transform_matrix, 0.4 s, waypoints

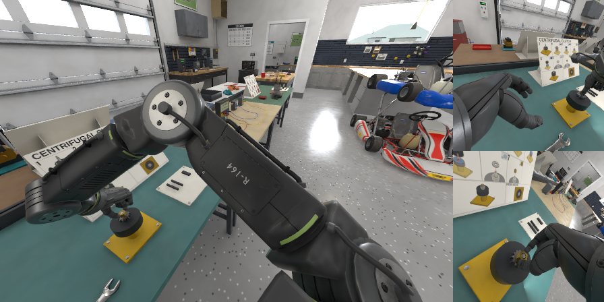R 548 -6 132, 0 0 -100, 63 -77 0, 9, tips 13 24 104, 13 53 105, 5 38 53, -8 36 47, -18 35 43. L 433 232 202, 19 -72 -67, -97 -26 0, 46, tips 13 -10 105, 20 -68 105, 5 -69 106, -8 -33 55, -18 -33 50. Base. Camera 120 -56 539, 63 -56 -54, -66 -75 0
right matrix: 0.773 0.634 -0.003 0.548 0.634 -0.773 -0.002 -0.006 -0.004 -0.001 -1.000 0.132; gripper: 0.009; thumb: 0.013 0.024 0.104; index: 0.013 0.053 0.105; middle: 0.005 0.038 0.053; ring: -0.008 0.036 0.047; little: -0.018 0.035 0.043
left matrix: 0.175 -0.966 0.192 0.433 -0.645 -0.260 -0.718 0.232 0.744 0.001 -0.669 0.202; gripper: 0.046; thumb: 0.013 -0.010 0.105; index: 0.020 -0.068 0.105; middle: 0.005 -0.069 0.106; ring: -0.008 -0.033 0.055; little: -0.018 -0.033 0.050
base: 0.000 0.000 0.000

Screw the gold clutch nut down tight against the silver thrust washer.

right matrix: -0.133 0.991 -0.004 0.547 0.991 0.133 -0.002 -0.005 -0.001 -0.004 -1.000 0.135; gripper: 0.011; thumb: 0.013 0.022 0.104; index: 0.013 0.054 0.105; middle: 0.005 0.037 0.055; ring: -0.009 0.036 0.048; little: -0.018 0.034 0.043
left matrix: 0.174 -0.966 0.193 0.432 -0.647 -0.260 -0.717 0.231 0.743 0.000 -0.670 0.202; thumb: 0.012 -0.010 0.105; index: 0.020 -0.069 0.105; little: -0.017 -0.032 0.050
base: -0.001 -0.001 0.000
